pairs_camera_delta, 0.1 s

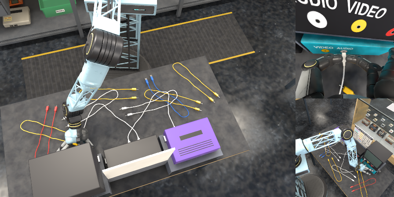R -359 314 1309, 5 96 27, -95 13 -29, 6, tips 0 -18 157, 30 125 156, 0 12 159, -30 126 156. Base. Camera 1374, 6 -41 -91

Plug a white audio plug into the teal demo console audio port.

position x=+3 y=+9 z=-3 rotation rx=-0.1 ry=+0.0 rz=+0.0 grip=-6 thumb thumb_x=+0 thumb_y=+11 thumb_z=-6 index index_x=+0 index_y=+0 index_z=+0 middle middle_x=+0 middle_y=-15 middle_z=-7 ring ring_x=+0 ring_y=+0 ring_z=+0 | base forward=+0 left=+0 turn_left=+0.0
